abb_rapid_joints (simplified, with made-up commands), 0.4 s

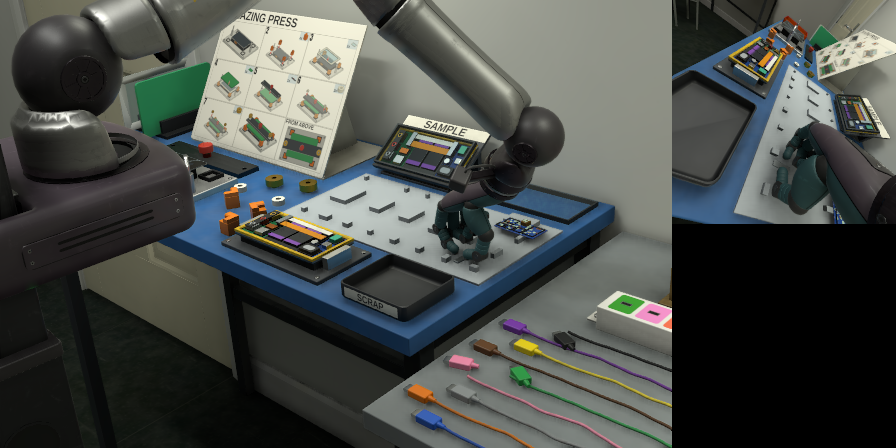R joints 7 76 -32 72 -111 -76 30, 537 -117 1, -3 0 -100, 5 100 0, 4, tips 18 33 107, 18 61 108, 7 43 75, -10 40 66, -21 39 60. Torso joints 762. Base. Camera -308 -952 617, 54 73 -42, 78 -63 -8
MoveAbsJ [6.6,76.2,-31.6,71.5,-110.8,-76.3,30.2], v10, fine, tool0;
g_MoveTo 4.0;
Set_thumb [17.6,33.2,106.6];
Set_index [18.3,61.3,108.2];
Set_middle [6.7,43.1,74.6];
Set_ring [-10.0,39.8,65.6];
Set_little [-21.1,39.3,59.6];
Set_torso [762.2];
Set_base [0.0,0.0,0.0];

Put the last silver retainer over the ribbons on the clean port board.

MoveAbsJ [6.8,77.0,-31.3,71.0,-110.6,-76.2,30.0], v20, fine, tool0;
g_MoveTo 4.3;
Set_thumb [17.7,33.1,106.6];
Set_index [18.3,61.3,108.4];
Set_middle [6.7,43.1,74.7];
Set_ring [-10.0,39.8,65.5];
Set_little [-20.7,39.5,59.7];
